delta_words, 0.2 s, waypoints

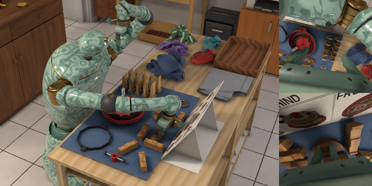R 125 1255 1450, -18 98 11, -47 1 -88, 24. L -74 967 1856, 0 100 0, 46 0 89, 110. Base. Camera 1297, 1 57 82, 100 -1 0

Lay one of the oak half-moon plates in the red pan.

R up 11 tipaway 0 close 24 L right 0 B500500500
